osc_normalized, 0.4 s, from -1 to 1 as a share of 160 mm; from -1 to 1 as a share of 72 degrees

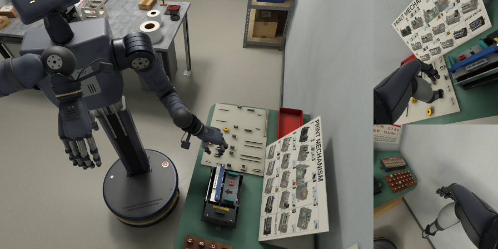R 434 73 476, 0 0 -100, 100 0 0, 96, tips 15 -12 123, 21 106 124, 4 106 125, -13 107 122, -28 104 102. L 331 433 125, 5 5 -100, -32 -94 -7, 27, tips 15 -26 125, 23 -68 125, 7 -68 125, -10 -40 65, -22 -39 59. Base. Camera 861 269 1020, -61 7 -79, 22 97 -8

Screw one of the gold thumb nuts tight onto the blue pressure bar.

[0.000, 0.000, 0.000, 0.000, 0.000, 0.000, -1.00, 0.000, 0.000, 0.000, 0.000, 0.000, 0.000, 0.000, 0.000, 0.000, 0.000, 0.000, 0.000, 0.000, 0.000, 0.000, -0.507, 0.049, -0.243, -0.001, 0.012, 0.062, 0.44, 0.000, 0.000, 0.000, 0.000, 0.000, 0.000, 0.000, 0.000, 0.000, 0.000, 0.000, 0.000, 0.000, 0.000, 0.000, 0.000, 0.000, 0.000]
